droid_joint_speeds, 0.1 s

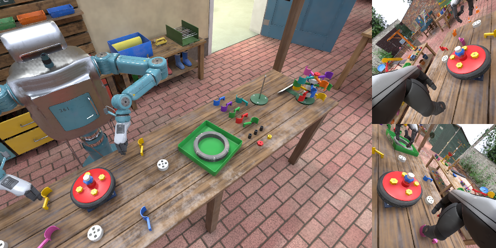R joints 89 70 -79 114 81 -55 9, 511 -269 191, 0 1 -100, 81 59 1, 22, tips 15 21 124, 15 72 125, 6 44 74. L joints 100 48 -92 118 64 -59 43, 507 119 192, 0 0 -100, -83 56 0, 22, tips 15 -21 124, 15 -73 125, 6 -44 74. Torso joints 242. Base. Camera 1160 55 946, -59 37 -72, 57 82 -4

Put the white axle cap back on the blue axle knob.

[-0.03, 0.09, 0.02, 0.06, -0.03, 0.07, 0.03, 0.78, 0.000, 0.000, 0.000, 0.000, 0.000, 0.000, 0.000, 0.000, 0.000, 0.00, 0.00, 0.00, 0.01, -0.01, -0.01, 0.02, 0.77, 0.000, 0.000, 0.000, 0.000, 0.000, 0.000, 0.000, 0.000, 0.000, 0.000, 0.000, 0.000, 0.00]
